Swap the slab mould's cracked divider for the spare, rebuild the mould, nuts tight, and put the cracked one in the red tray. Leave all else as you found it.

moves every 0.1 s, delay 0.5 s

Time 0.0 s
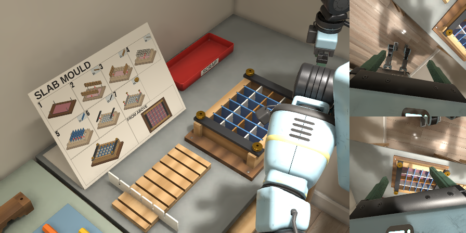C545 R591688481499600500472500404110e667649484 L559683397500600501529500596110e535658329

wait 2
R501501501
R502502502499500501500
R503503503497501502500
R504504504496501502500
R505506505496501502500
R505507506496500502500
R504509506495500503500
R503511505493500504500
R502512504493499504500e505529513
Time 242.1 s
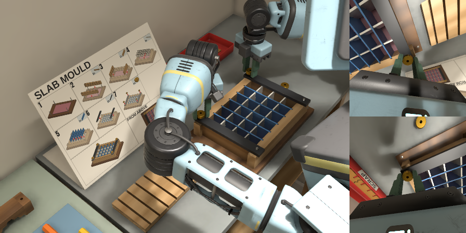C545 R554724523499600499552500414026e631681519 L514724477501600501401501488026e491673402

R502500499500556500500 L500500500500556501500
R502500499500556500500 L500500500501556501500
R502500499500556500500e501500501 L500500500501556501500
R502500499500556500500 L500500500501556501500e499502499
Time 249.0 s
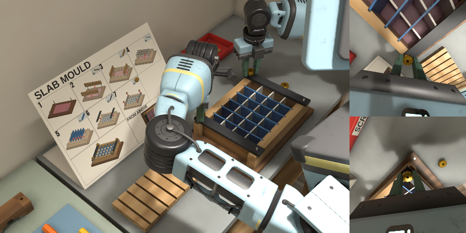C545 R554724523499600499595501531026e631681519 L514724477501600501489501401026e491671402

R502500500501556500500 L500500499501556500500
R502500500501556500500e502499501 L500500499501555500500
R502500500501555500500 L500500500501555500500e499499498
R502500500501556500500 L500500500501556500500
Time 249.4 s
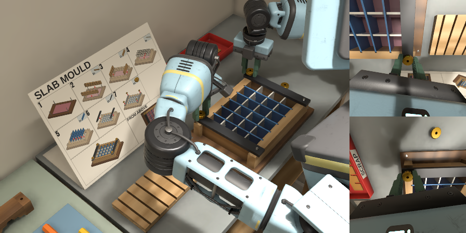C545 R554724523499600499581500442026e631681518 L514724477501600501414501450026e491673403

R502500500501556500500 L500500500501556501500
R502500500501556500500e501499500 L500500500501556501500
R502500499500556500500 L500500500501556501500
R502500499500556500500 L500500500501556501500
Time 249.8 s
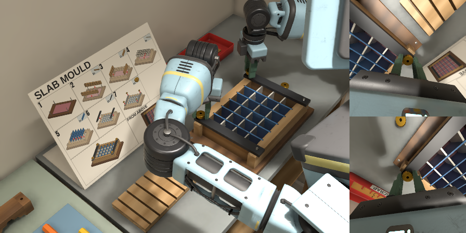C545 R554724523499600499522500402026e631680519 L514724477501600501402500520026e491675403

R502500499500555500500e501499501 L500500500501556501500
R501500499500556500500 L500500500501556501500
R501500499500556500500 L500500500501556501500
R501500499500555500500e500498500 L500500500501555500500
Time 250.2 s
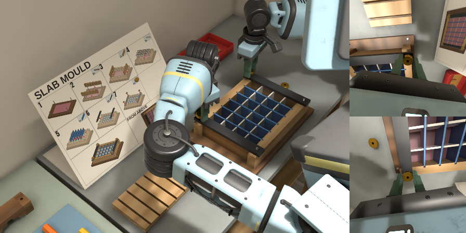C545 R554725523498600500435499424026e631680519 L514724477501600501457499590026e491675403

R501500499500556500500 L500500500501556500500
R501500499500556500500 L500500500501556500500
R501500499500556500500 L500500500501556500500e499500498
R500500499500551500500 L500500500501551500500
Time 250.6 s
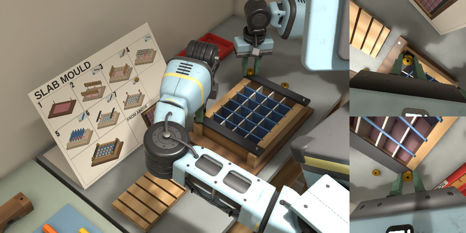C545 R554725524499600500401499487026e631680519 L514724477501600501529499596026e491677403

R500499499500532500500 L500500500501532500500
hold
R500499500500502500500
L500500500500500500500
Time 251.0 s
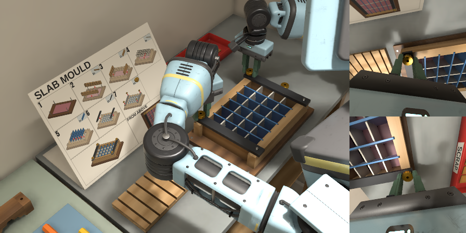C545 R554725523499600500430500572026e631680519 L514724477500600501594499534026e491678403

hold
hold
hold
R500499499
